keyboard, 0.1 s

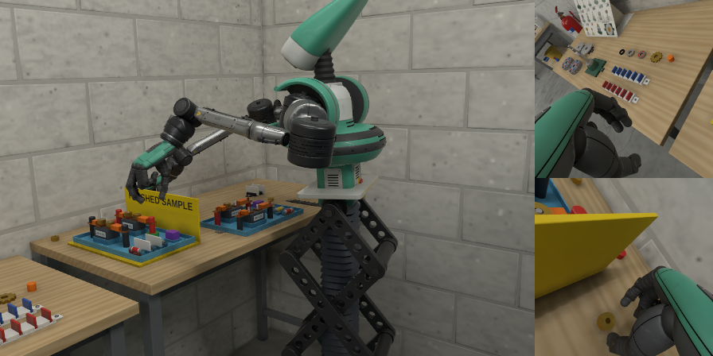R -408 457 1708, 0 100 0, -99 0 14, 24, tips 15 20 124, 15 74 126, 6 44 74, -10 40 66, -21 39 59. L -290 279 1179, 0 100 0, 92 0 38, 36, tips 15 -21 125, 23 -72 126, 7 -72 126, -10 -40 66, -22 -39 59. Base. Camera 502, -1 20 98, 100 3 0

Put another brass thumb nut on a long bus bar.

R> f2 s1 x1 L> x1
